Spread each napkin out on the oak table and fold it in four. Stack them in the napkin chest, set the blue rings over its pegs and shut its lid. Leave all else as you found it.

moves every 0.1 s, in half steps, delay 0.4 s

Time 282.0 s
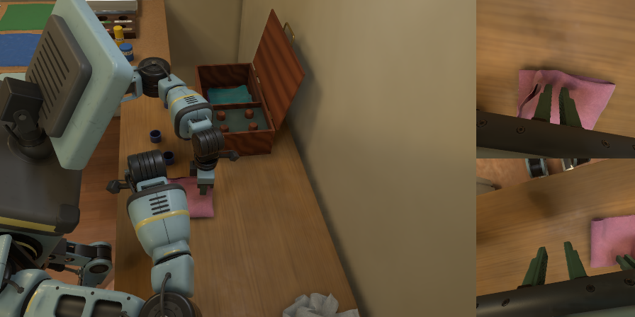C548 R465710368501600501483500599028e482671295 L490742427494600500510500400013e447683489

R517488441 L499480512
R514490451e472494453 L500474506
R510492462 L500476502
R507496474 L500482502
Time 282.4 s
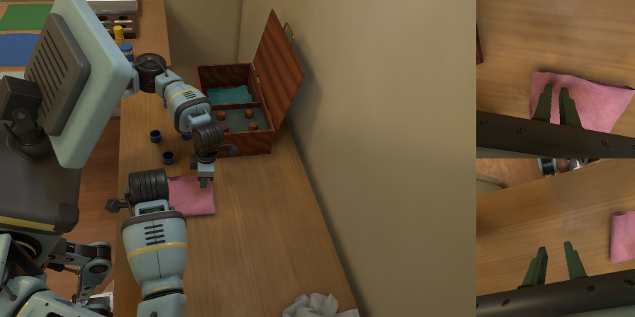C548 R469707353500600501483499599028e476672279 L490742434494600500510500400013e444683493

hold
R500500498
hold
hold
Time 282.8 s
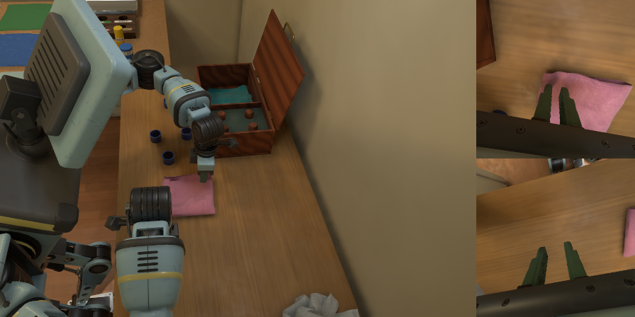C548 R471705345500600501483499599028e471672270 L489737434495600500510500400013e444680494

L495480488502496498521
L489462471504494496500
L484458455508492494500
R500500500 L481466441508490494500
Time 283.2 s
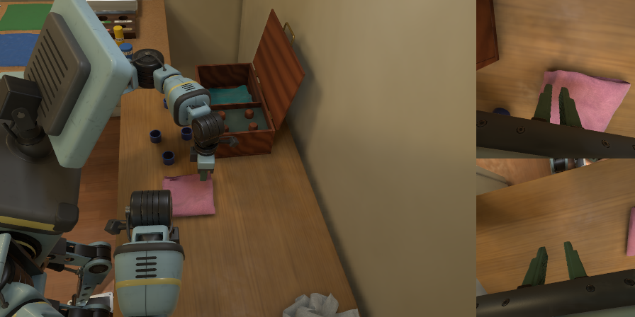C548 R471705344500600501483499599028e471672270 L489737434494600500510500400013e444680494

L477482431506492496500e530480455
L479498425e532488447
L480508419500500500500e533500443
L482514415e533504437
